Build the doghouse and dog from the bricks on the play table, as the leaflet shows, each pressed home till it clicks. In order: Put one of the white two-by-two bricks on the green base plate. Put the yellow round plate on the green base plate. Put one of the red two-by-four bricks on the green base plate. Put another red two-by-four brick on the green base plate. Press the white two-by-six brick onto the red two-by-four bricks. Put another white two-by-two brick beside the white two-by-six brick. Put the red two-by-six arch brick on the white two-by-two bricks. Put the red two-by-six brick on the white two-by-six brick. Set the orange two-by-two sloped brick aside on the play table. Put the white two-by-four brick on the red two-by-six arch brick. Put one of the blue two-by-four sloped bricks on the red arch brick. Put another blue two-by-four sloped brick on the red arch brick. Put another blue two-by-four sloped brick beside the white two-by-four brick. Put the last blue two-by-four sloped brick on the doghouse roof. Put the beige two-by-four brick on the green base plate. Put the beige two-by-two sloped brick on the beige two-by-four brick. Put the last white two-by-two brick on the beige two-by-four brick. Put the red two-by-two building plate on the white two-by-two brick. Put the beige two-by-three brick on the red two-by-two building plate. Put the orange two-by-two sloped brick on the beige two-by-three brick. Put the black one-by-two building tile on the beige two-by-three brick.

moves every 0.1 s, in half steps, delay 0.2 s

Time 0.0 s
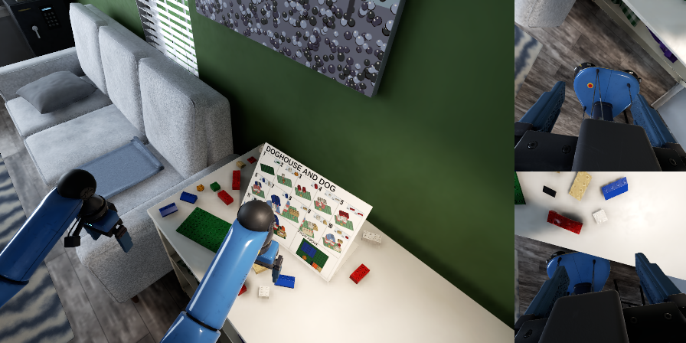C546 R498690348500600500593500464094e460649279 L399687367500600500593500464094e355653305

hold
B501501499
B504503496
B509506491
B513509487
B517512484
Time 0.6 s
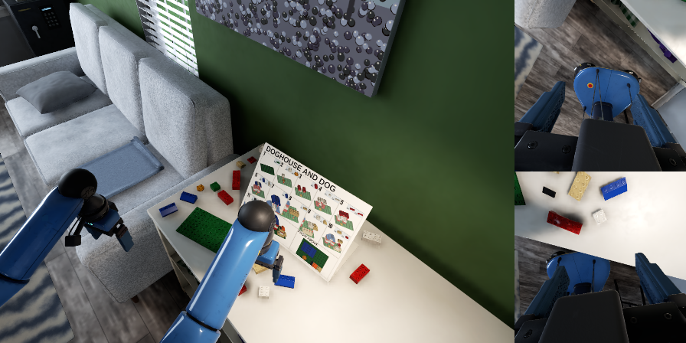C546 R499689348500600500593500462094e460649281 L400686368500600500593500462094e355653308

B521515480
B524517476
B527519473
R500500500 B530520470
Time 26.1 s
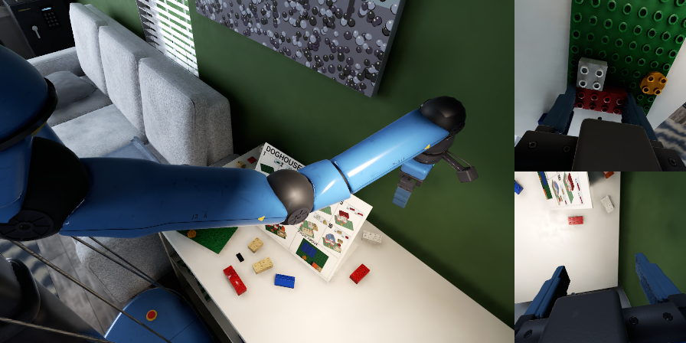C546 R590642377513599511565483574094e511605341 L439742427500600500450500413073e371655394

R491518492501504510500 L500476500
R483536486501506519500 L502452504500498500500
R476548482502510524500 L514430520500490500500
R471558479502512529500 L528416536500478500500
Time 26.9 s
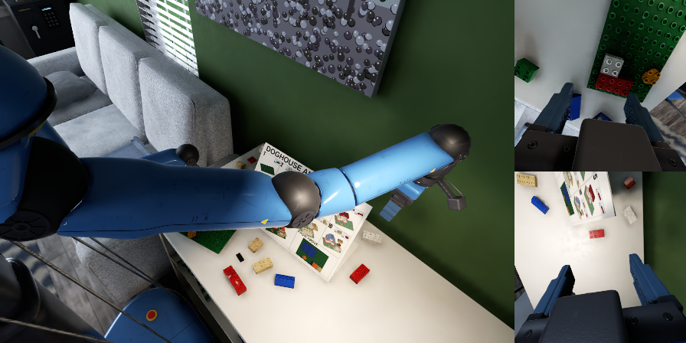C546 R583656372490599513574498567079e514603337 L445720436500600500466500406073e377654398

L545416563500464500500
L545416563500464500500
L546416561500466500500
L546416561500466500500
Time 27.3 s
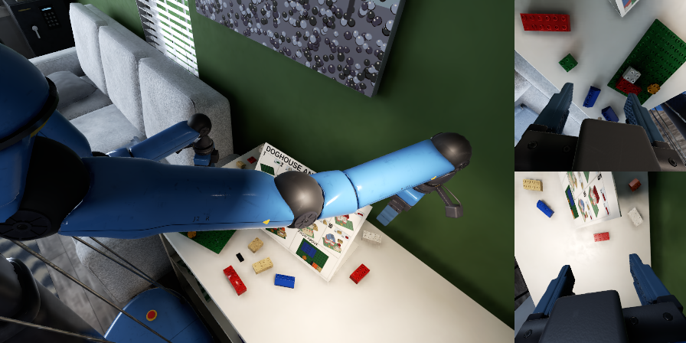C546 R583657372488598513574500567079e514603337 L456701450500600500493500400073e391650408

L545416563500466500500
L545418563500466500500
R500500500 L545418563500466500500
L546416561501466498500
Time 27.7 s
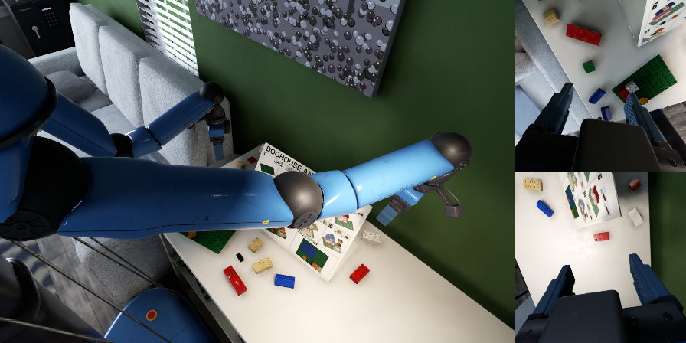C546 R583657372488598513574500567079e514603337 L466682464500600500520500402073e405641420

L547416564502466497500
L545418563502466497500
L542426559500466500500
L539440552498470503500
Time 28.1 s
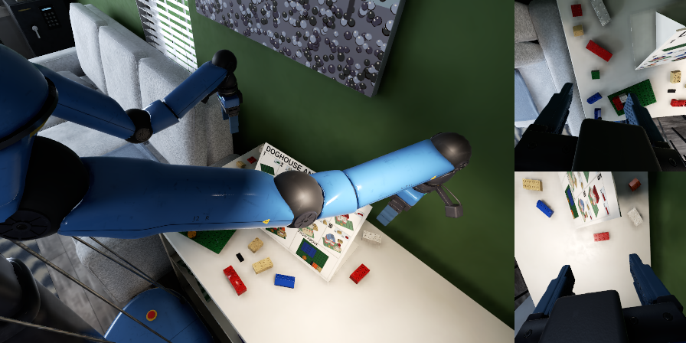C546 R583657372489598513574500567079e514602337 L476664478502600500545500411073e417627432

L532466541499476502500
L521492528500484500500
L508504514
L501502503501498498500
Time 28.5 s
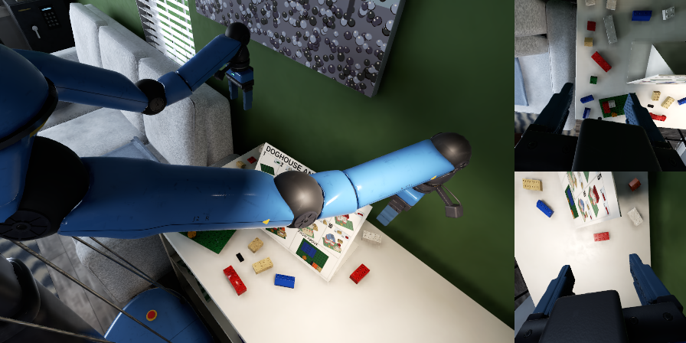C546 R583658372488598513574500567079e514603337 L485654489500600499564500423073e425613440

hold
hold
L500500500
hold
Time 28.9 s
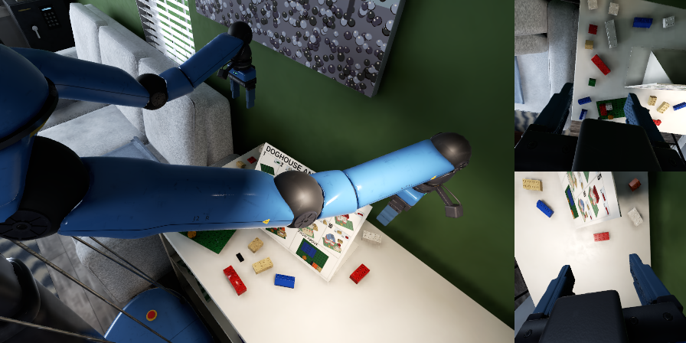C546 R583657372489598513574500567079e514602337 L485654489500600500564499424073e425613440

R500502500
R498506499e502504501 L500506500e502506501
R498514499e502514501 L498516499e502516501
R498524499e502524501 L498524499e500524500
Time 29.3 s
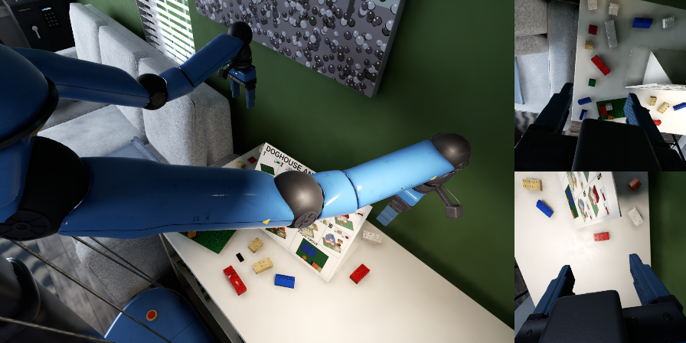C546 R583658372488598513574500567079e514603337 L485655489501600500564500423073e425614440

R500530500e502530501 L500530500e502530501
R500536500e502534501 L500536500e502536501
R500544500e502536501 L500544500e500538500
R500544500e500536500 L500542500e500538500
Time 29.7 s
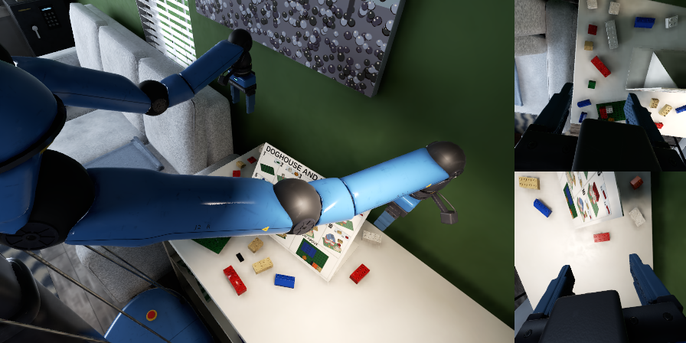C546 R583666372488598513574500567079e514609337 L485663489501600500564500423073e425620440

R500538500e502536501 L498538499e500538500
R498536499e500536500 L498536499e500538500
R498534499e500536500 L498534499e500536500
R500532500e502534501 L500532500e502534501
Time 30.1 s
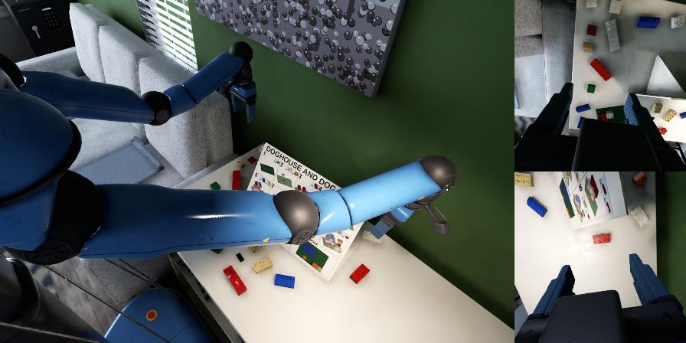C546 R583676372488598513574500567079e514617337 L485672489501600500564500423073e424629440

R500534500e502534501 L500536500e502536501
R500536500e500536500 L500536500e500536500
R498536499e500536500 L500534500e500536500
R498530499e500534500 L500530500e502534501
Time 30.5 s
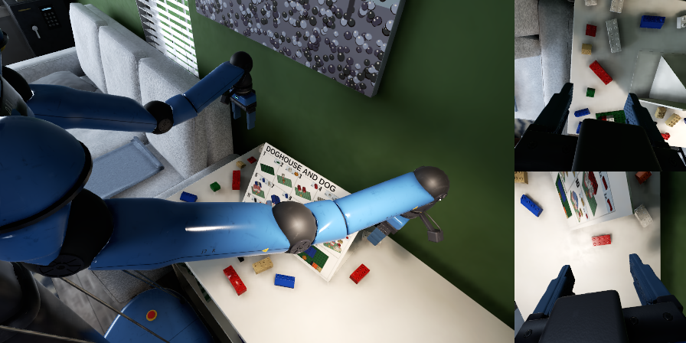C546 R583683372488598513574500567079e514625337 L485679489500600500564500423073e425637440

R500530500e502534501 L499532497e502534501
R500534500e502534501 L499534497e500536500
R498536499e502534501 L498536499e500536500
R500534500e500534500 L500534500e502534501
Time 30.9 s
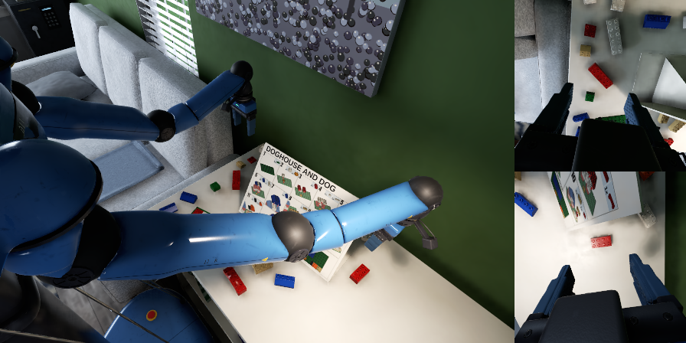C546 R583690372488598513574500567079e514633337 L485686489500600500564500423073e425645440

R500534500e502536501 L500534500e502536501
R500534500e502538501 L500536500e502538501
R498536499e500538500 L500536500e502538501
R498536499e500536500 L498536499e500536500
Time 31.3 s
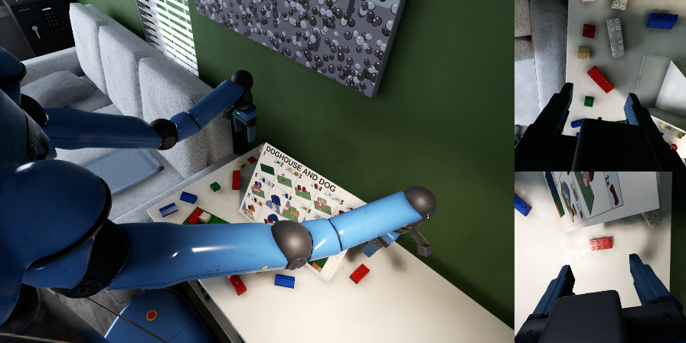C546 R583698372488598513574500567079e514641337 L485695489500600500564500423073e425653440

R500534500e502532501 L498532499e500534500
R500532500e502532501 L500532500e502534501
R500532500e502536501 L500534500e502534501
R498534499e500538500 L500534500e502536501
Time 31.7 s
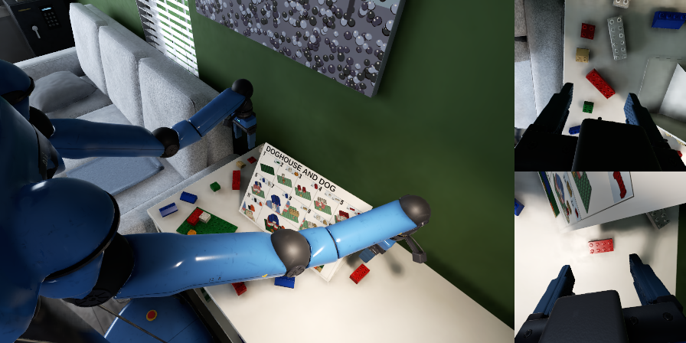C546 R583706372488598513574500567079e514649337 L485702489501600500564500423073e425660440

R498538499e500536500 L500536500e500536500
R500536500e502534501 L498536499e500536500
R500532500e502534501 L498534499e500536500
R500532500e502536501 L500532500e502536501
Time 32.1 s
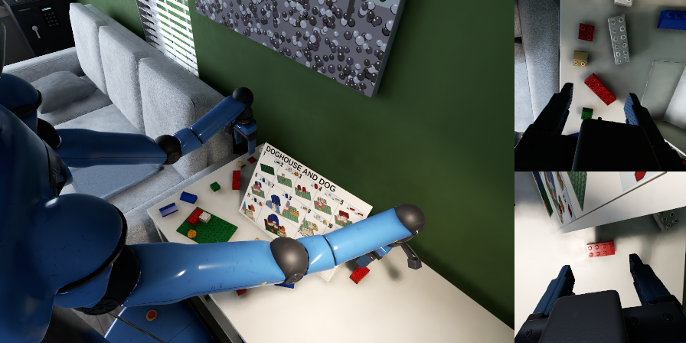C546 R583715372488598513574500567079e514657337 L485712489500600500564500423073e425668440

R498536499e500538500 L500536500e502538501
R498538499e500536500 L498538499e500538500
R500534500e502534501 L498534499e500534500
R500534500e502534501 L500532500e502534501
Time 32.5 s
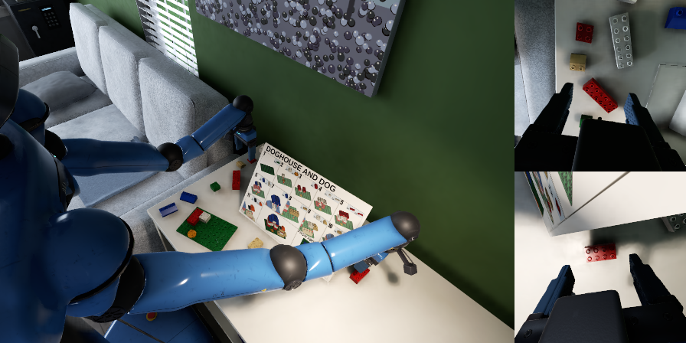C546 R583722372488598513574500567079e514665337 L485719489500600500564500423073e425677440

R500534500e502536501 L500534500e502536501
R498534499e500538500 L500534500e502536501
R500528500e500536500 L500530500e502534501
R500522500e502532501 L500520500e503532502
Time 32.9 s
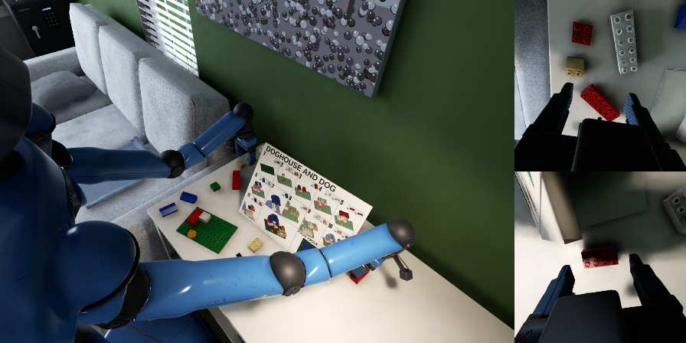C546 R583730372488598513574500567079e514673337 L485726489500600500564500423073e425685440

R498512499e502520501 L498512499e503522502
R498504499e500508500 Le502508501
hold
L500502500
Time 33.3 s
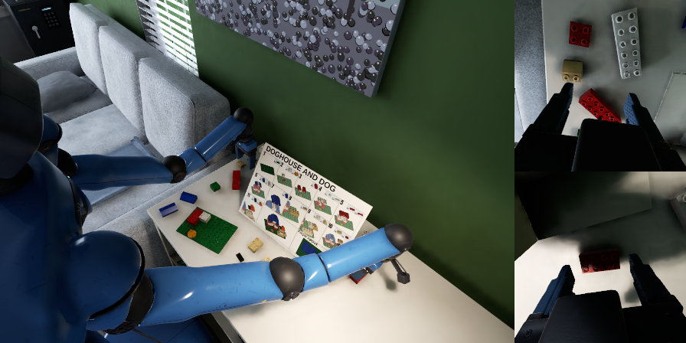C546 R583733372488598513574500567079e514678337 L485729489500600500564500423073e425689440

L500502500
hold
R500502500
R499518497499504502500
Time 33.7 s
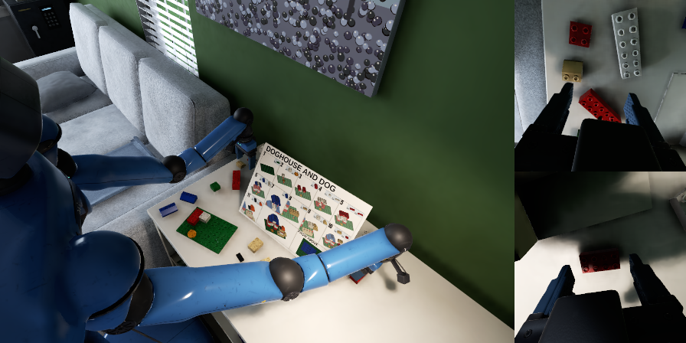C546 R583733372488598513574500567079e514678337 L485730489501600500564500423073e425689440

R499534495499508502500
R498540496
R498536499500502500460
R500522500500500500460
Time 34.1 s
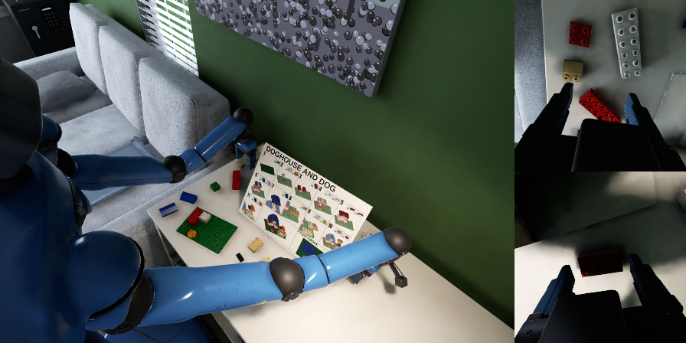C546 R583741371488598513577501564079e514679337 L485730489501600500564500423073e425689440

R502510501501500498460
hold
hold
hold
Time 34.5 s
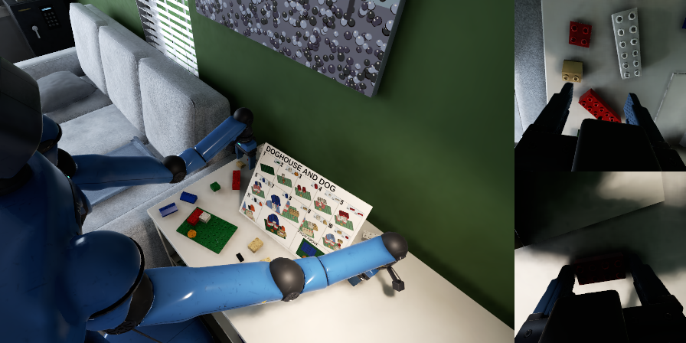C546 R583743371489598514577500564079e514679337 L485730489501600500564500423073e425689440

hold
R498500499500500500460
R498500499500500500490
R500500500500500500490
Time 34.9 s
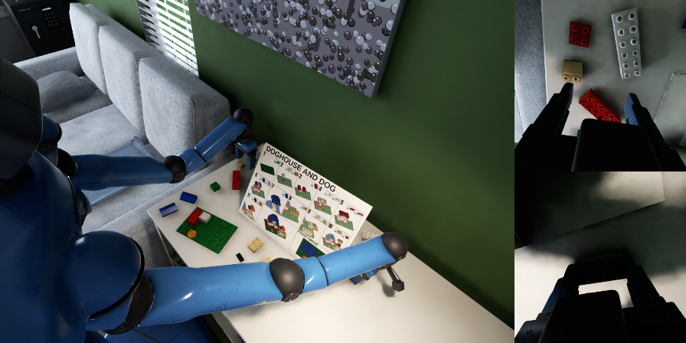C546 R583743371489598514577500564063e514679337 L485730489501600500564500423073e425689440

R500500500500500500490
hold
R500498500
R500492500e502490501 L500492500e502492501
R500478500e502476501 L500478500e502478501
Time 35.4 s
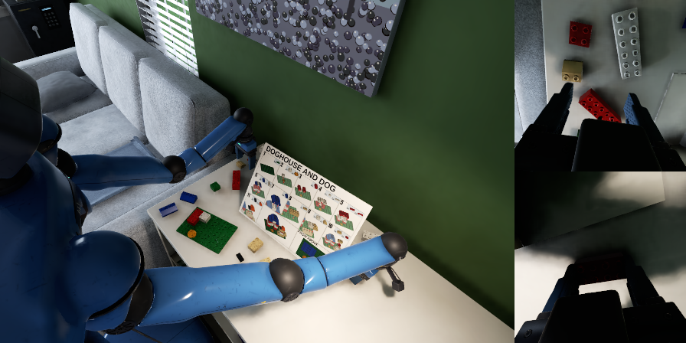C546 R583743371489598514577500564063e514679337 L485730489501600500564500423073e425689440

R498462499e500464500 L498462499e502464501
R498450499e499458502 L498450499e502456501
R498444499e499458502 L498444499e502452501
R498450499e500458500 L500450500e502454501
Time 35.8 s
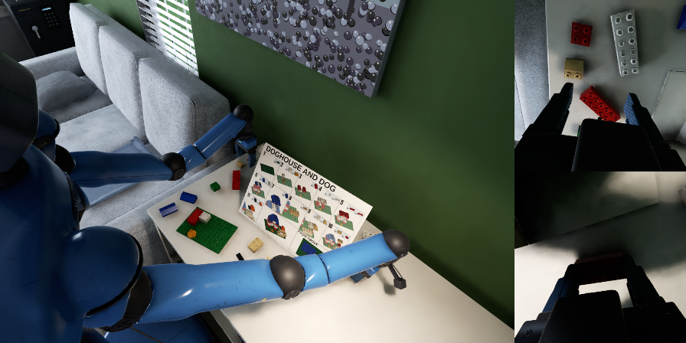C546 R583737371488598514577500564063e514672337 L485724489500600500564500423073e425682440

R500456500e502456501 L500456500e502456501
R500458500e502456501 L500458500e502458501
R500458500e502458501 L500460500e500458500
R498470499e502456501 L498468499e498462499
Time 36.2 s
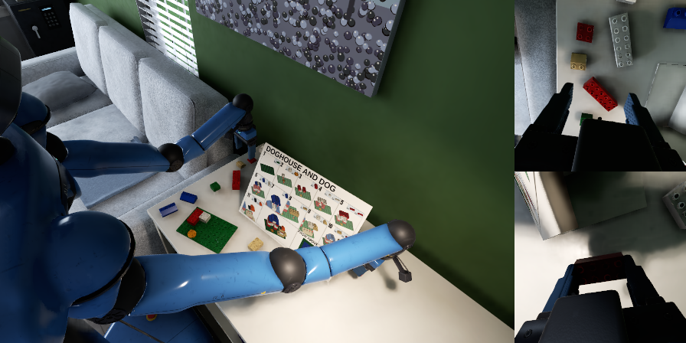C546 R583726371489598514577500564063e514662337 L485713489500600500564500423073e425672440

R498484499e503472502 L498484499
R500496500
hold
hold
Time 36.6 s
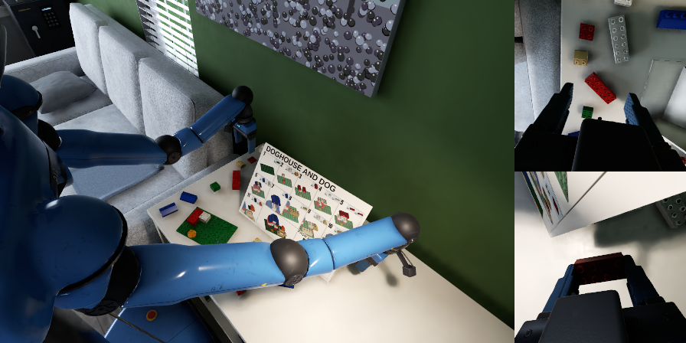C546 R583720371488598514577500564063e514656337 L485707489501600500564500423073e425667440

hold
R485496482
R469498466500500496500
R457502455501500494500
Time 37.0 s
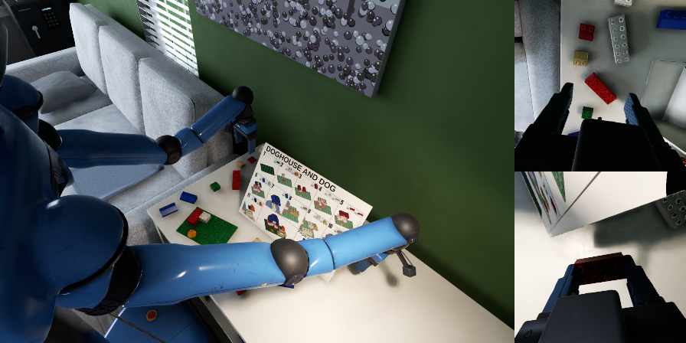C546 R583720371489598514577500564063e513660336 L485707489500600500564500423073e425667440

R449500448501500494500
R443500447502500492500
R430502458504500489500
R419504468504498484500
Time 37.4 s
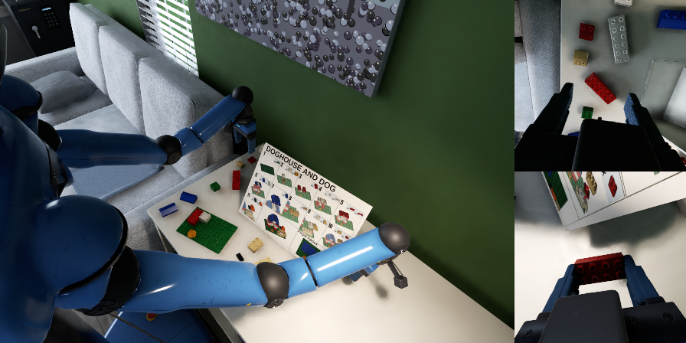C546 R571720359495599515577494564063e499680328 L485707489500600500564500423073e425667440

R408506491505496482500
R399508523506494485500
R398508545505492491500
R398508557505492496500
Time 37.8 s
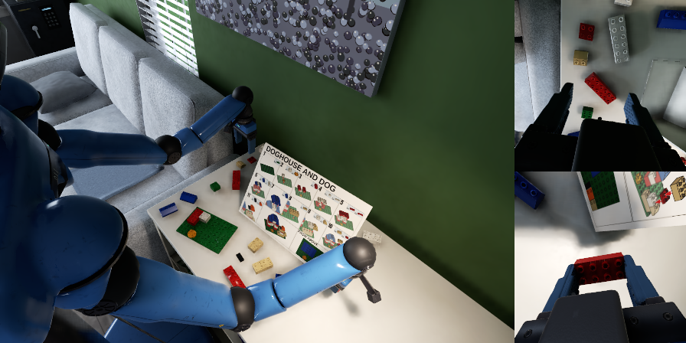C546 R552721358508598519573481565062e478697324 L485707489500600500564500423073e425667440

R400510562505492499500
R401510563504490500500
R400508562502490504500
R400508562503490506500
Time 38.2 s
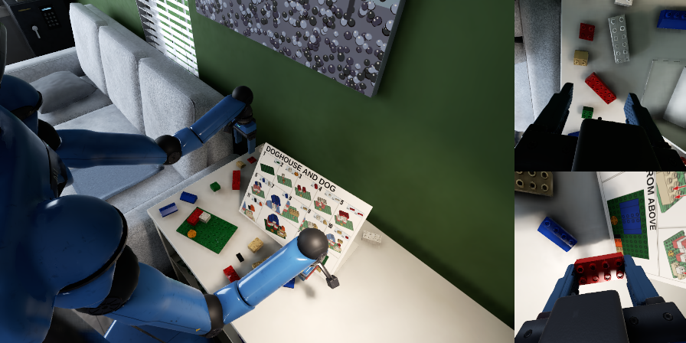C546 R533723370510597523569477568062e462703324 L485707489500600500564500423073e425667440

R400508562503490506500
R398508562500490507500
R398508562500488507500
R399510560500488509500
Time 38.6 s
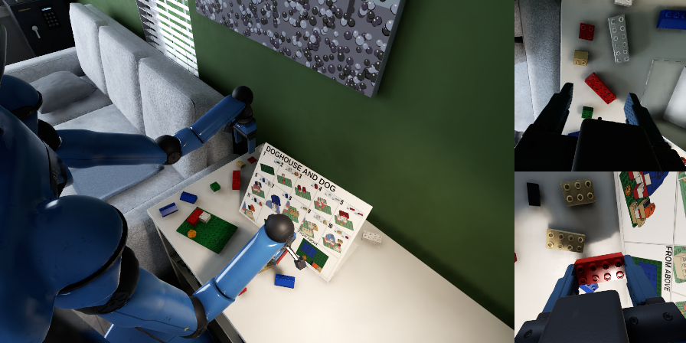C546 R511725384505597524565478573062e453705324 L485707489500600500564500423073e425667440

R399510560500490509500
R398508562499490511500
R398508562497490510500
R399508560495490509500
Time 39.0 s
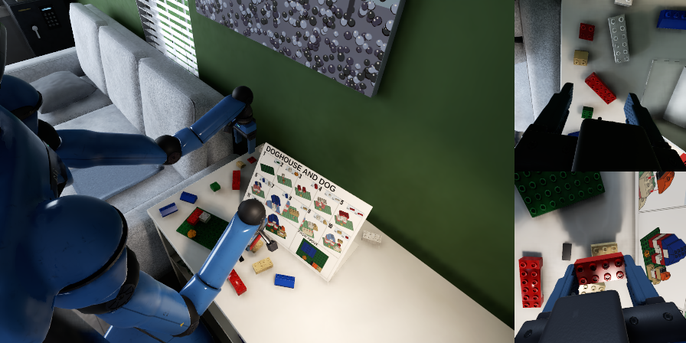C546 R489727397497597524560483578062e448706326 L485707489500600500564500423073e425667440

R400510558493490508500
R404512556491490508500
R417516549489490507500
R432522539487492506500
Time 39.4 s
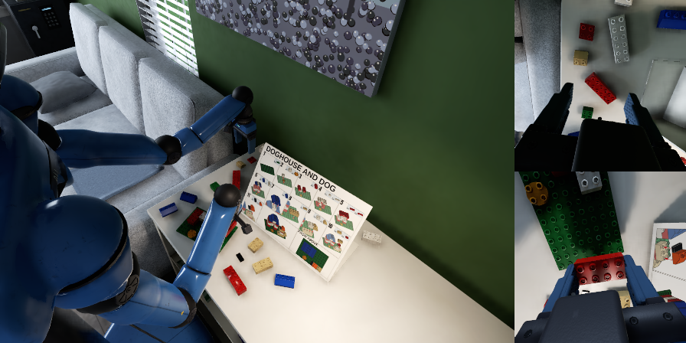C546 R464730412489598517554491584062e445705333 L485707489501600500564500423073e425667440

R454530524490496506500
R477538512494498503500
R492530502
R498512499
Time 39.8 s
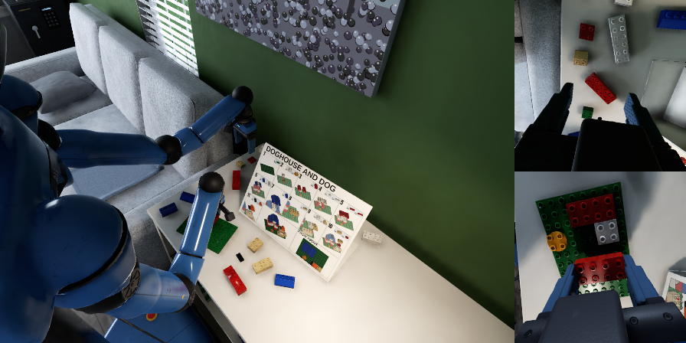C546 R454737418485599508550500586062e444703339 L485707489501600500564499423073e425667440

R500502500
hold
hold
R499500502500498500500
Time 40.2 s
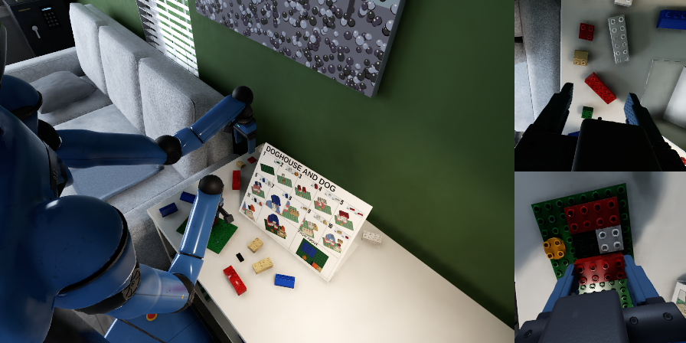C546 R453738418485598509550500586062e444703338 L485707489501600500564500423073e425667440

R497502505
R497504505
R500504504
R499504502
R500504500
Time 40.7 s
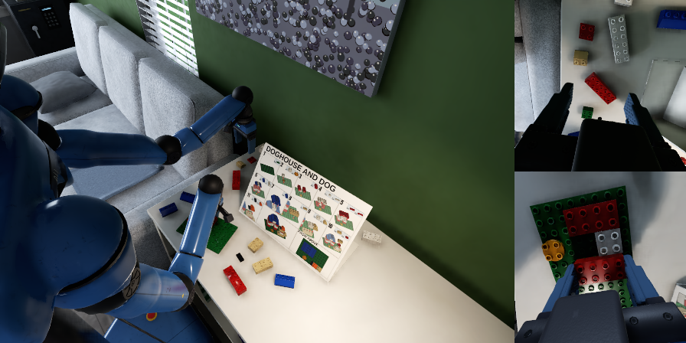C546 R453739419485598508550500587062e444703339 L485707489501600500564500423073e425667440

R500508500
R500510500
R499512497
R499514497
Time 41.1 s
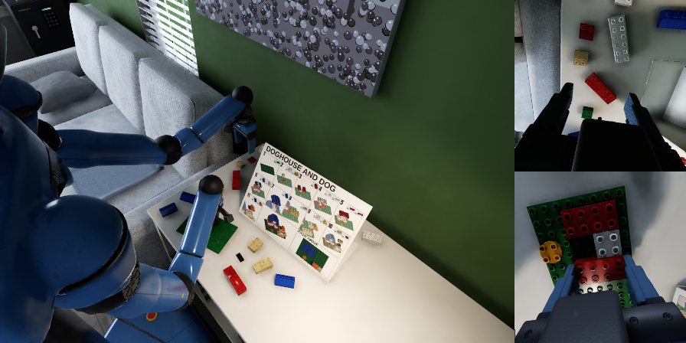C546 R453740419485598508549501587062e444703339 L485707489501600500564500423073e425667440

R499516497
hold
R499514497
hold
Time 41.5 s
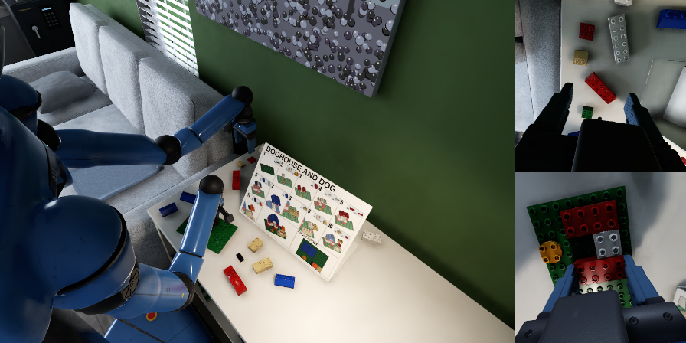C546 R453741419485598509549500587062e444703339 L485707489501600500564500423073e425667440

hold
R500518496
R499526495
R500528493
hold
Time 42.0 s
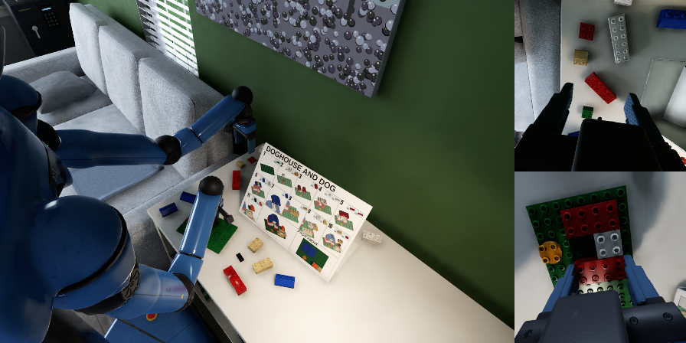C546 R453741419485598509549499587062e444703339 L485707489501600500564500423073e425667440

hold
R499514497
R498504499498500499511
R498502499
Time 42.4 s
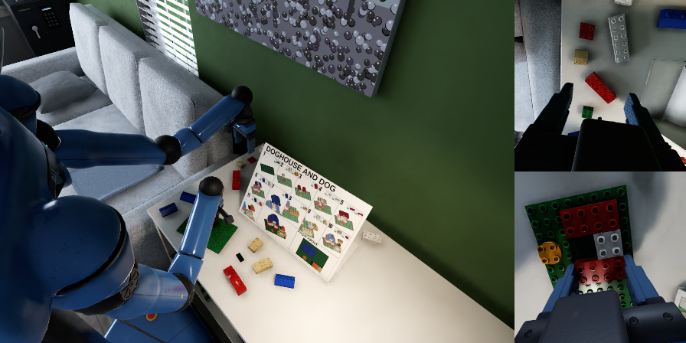C546 R453741419485598509549500587062e444703339 L485707489501600500564500423073e425667440

hold
hold
R500496500 L503502499500498500474
R502474501507500500500 L516518504507492495500
